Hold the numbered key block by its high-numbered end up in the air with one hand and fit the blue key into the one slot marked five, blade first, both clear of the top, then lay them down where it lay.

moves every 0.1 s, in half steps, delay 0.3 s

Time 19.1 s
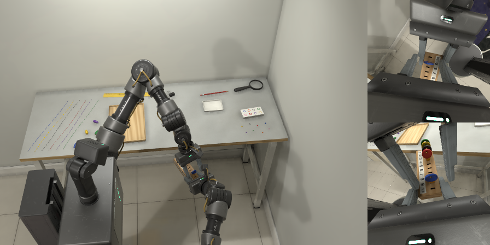C548 R503854489458553573587500550050e513825379 L508847487525593473413509451048e457754550

hold
hold
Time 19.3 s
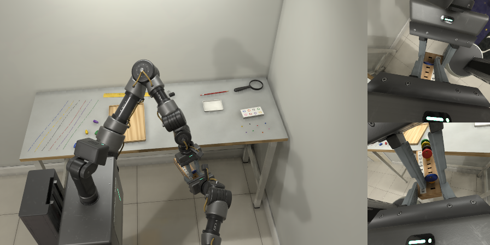C548 R503854489458553573587500550050e513825379 L508847487525593474413509451024e457754550

hold
hold
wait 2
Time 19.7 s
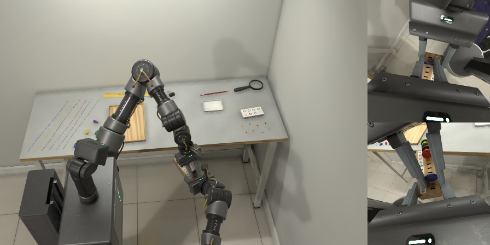C548 R503854489458553573587500550050e513825379 L508847487525593474414510451023e457754550

hold
L500498500
L500492500
L500486500
L500480500
L499476498
L499472498
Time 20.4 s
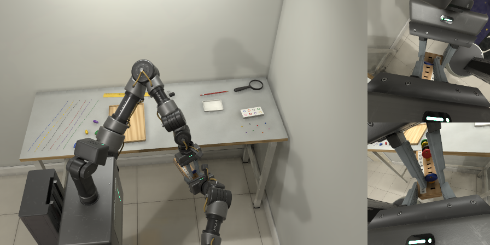C548 R503854489458553573587500550050e513825379 L508846487525593474414509451023e456753550

L497474499
L497480504
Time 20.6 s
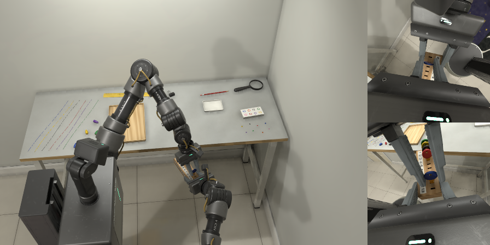C548 R503854489458553573587500550050e513825379 L508844487525593474414509451023e455752550

L494486510
L490492519
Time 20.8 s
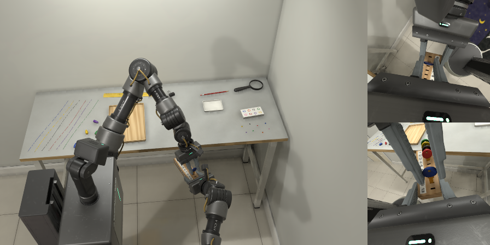C548 R503854489458553573587500550050e513825379 L508842487525593474414510451023e454751550

L484494526
L481498532
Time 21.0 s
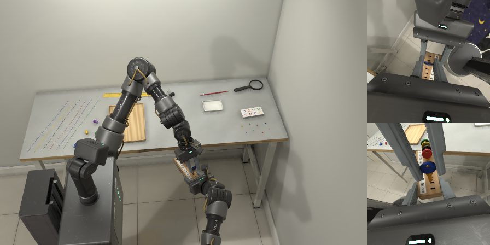C548 R503854489458553573587500550050e513825379 L507840487525593474414509451023e453750550

L480502535
L481504532
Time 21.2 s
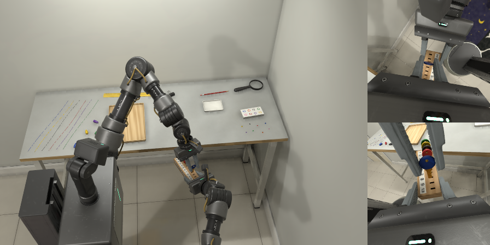C548 R503854489458553573587500550050e513825379 L507839489525593474414509451023e451750551

L482506530500500500500
L487506523
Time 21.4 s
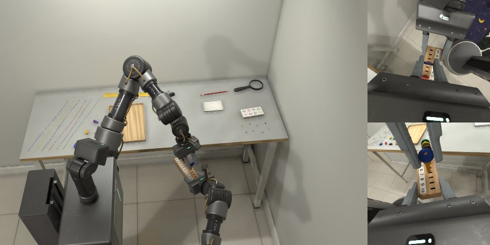C548 R503854489458553573587500550050e513825379 L505839492525593474414509451023e448751554

L492506515
hold
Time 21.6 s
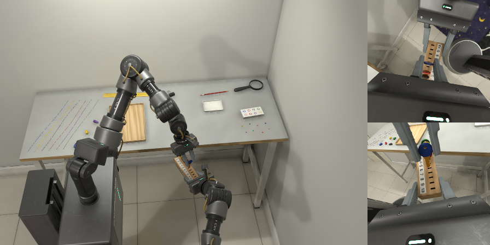C548 R503854489458553573587500550050e513825379 L503839496525593474414509451023e444753557

L498500501
hold
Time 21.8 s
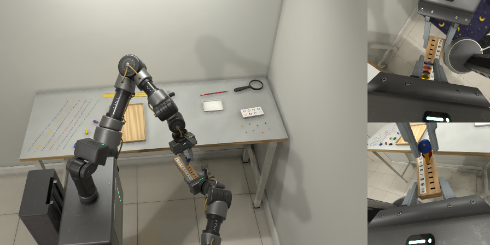C548 R503854489458553573587500550050e513825379 L501840498525593474413509451023e442754559

hold
L497500499502500495500
